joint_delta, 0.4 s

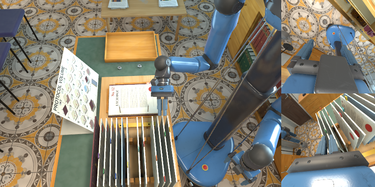R joints 4 -11 129 51 -86 145, 438 -66 277, 41 75 -52, 75 -60 -26, 13. L joints 19 -22 137 0 -115 -19, 269 281 167, 0 0 -100, 0 -100 0, 94. Torso joints 825. Base. Camera 743 282 1105, -27 -49 -83, -88 48 1

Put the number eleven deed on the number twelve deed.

R314594479348478523500 L501500500500500499500 B500500500
